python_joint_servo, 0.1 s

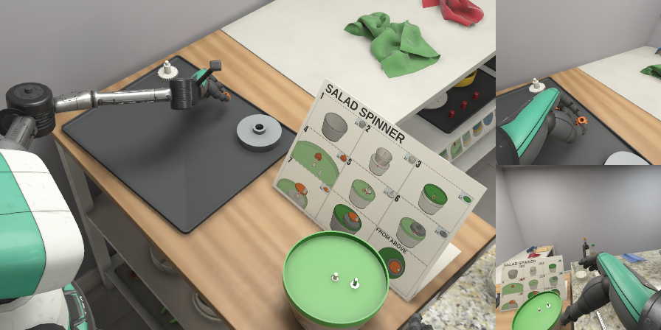R joints 21 61 26 119 -94 65 -136, 481 -305 1242, 38 69 -62, 92 -20 34, 96, tips 15 -12 123, 21 106 124, 4 106 125, -13 107 122, -28 104 102. L joints 64 69 -68 82 28 -57 128, 627 542 945, 65 -5 -76, -12 -99 -4, 5, tips 15 -31 124, 16 -59 125, 6 -44 69, -10 -41 61, -21 -40 55. Torso joints 271. Base. Camera 149 -546 2035, 30 58 -76, 90 -44 1
right.servo_j([0.361, 1.073, 0.447, 2.075, -1.644, 1.140, -2.377])
right.gripper.move(0.096)
right.move_thumb(0.015, -0.012, 0.123)
right.move_index(0.021, 0.106, 0.124)
right.move_middle(0.004, 0.106, 0.125)
right.move_ring(-0.013, 0.107, 0.122)
right.move_little(-0.028, 0.104, 0.102)
left.servo_j([1.122, 1.209, -1.180, 1.431, 0.488, -0.989, 2.241])
left.gripper.move(0.005)
left.move_thumb(0.015, -0.031, 0.124)
left.move_index(0.016, -0.059, 0.125)
left.move_middle(0.006, -0.044, 0.069)
left.move_ring(-0.010, -0.041, 0.061)
left.move_little(-0.021, -0.040, 0.055)
torso.move(0.271)
base.move(0.000, 0.000, 0.000)

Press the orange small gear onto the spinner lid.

left.servo_j([1.120, 1.253, -1.159, 1.591, 0.500, -1.042, 2.229])
left.gripper.move(0.000)
left.move_thumb(0.016, -0.035, 0.123)
left.move_index(0.017, -0.054, 0.124)
left.move_middle(0.006, -0.044, 0.068)
left.move_ring(-0.010, -0.041, 0.062)
